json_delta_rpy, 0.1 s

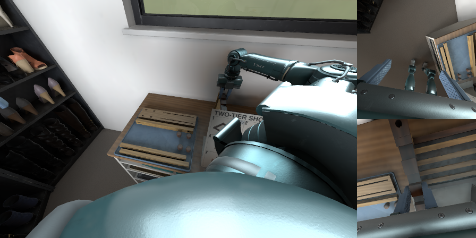R 324 -602 211, 0 0 -100, -81 -58 0, 26. L 526 169 436, 0 0 -100, 0 -100 0, 110. Base. Head -42 47. Camera 89 -53 611, 51 -46 -73, -67 -74 0

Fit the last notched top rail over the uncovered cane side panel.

{"right": {"position": {"x": -0.4, "y": 0.3, "z": -9.2}, "grip": 0.00}}
